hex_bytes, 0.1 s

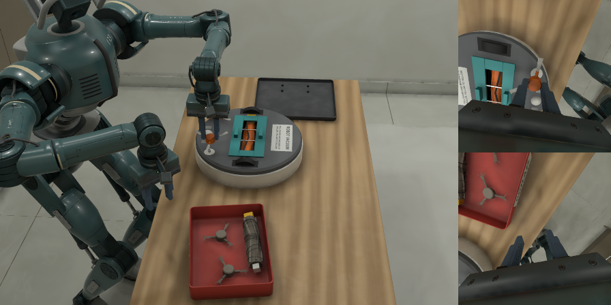R -195 914 985, 0 100 0, -78 0 -62, 46. L -77 905 1237, 0 100 2, -99 0 13, 26. Base. Camera 1036, -2 62 79, 100 3 0

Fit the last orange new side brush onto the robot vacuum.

800800800800800800944808806805800800800FFF800800800
